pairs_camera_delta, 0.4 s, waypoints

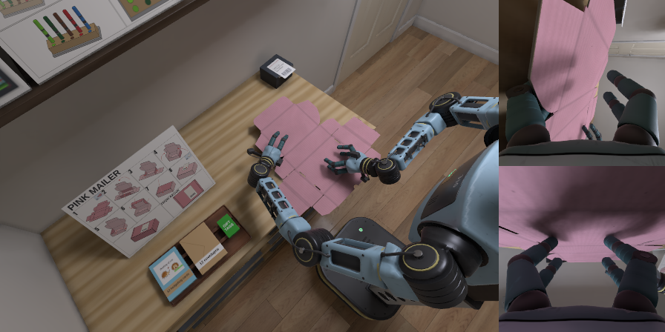R 343 -35 1047, -52 -24 82, -72 64 -27, 64, tips 18 -41 131, 19 39 131, -19 40 131, -19 -40 131. L 121 -89 1067, 41 -56 72, 16 -73 -66, 70, tips 19 43 131, 19 -43 132, -19 -45 131, -19 43 131. Base. Camera 1774, -8 -45 -89

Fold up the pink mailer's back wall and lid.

R: position x=+1 y=+3 z=+9 rotation rx=-0.1 ry=+0.5 rz=-0.8 grip=+1 thumb thumb_x=+2 thumb_y=+2 thumb_z=+1 index index_x=+0 index_y=+3 index_z=+1 middle middle_x=+0 middle_y=+0 middle_z=+0 ring ring_x=+0 ring_y=+0 ring_z=+0 | L: position x=-1 y=+0 z=-3 rotation rx=+1.7 ry=-1.3 rz=+1.6 grip=-14 thumb thumb_x=+0 thumb_y=-12 thumb_z=+0 index index_x=+0 index_y=+11 index_z=-1 middle middle_x=+0 middle_y=+0 middle_z=+1 ring ring_x=+0 ring_y=-13 ring_z=+0 | base forward=+0 left=+0 turn_left=+0.0
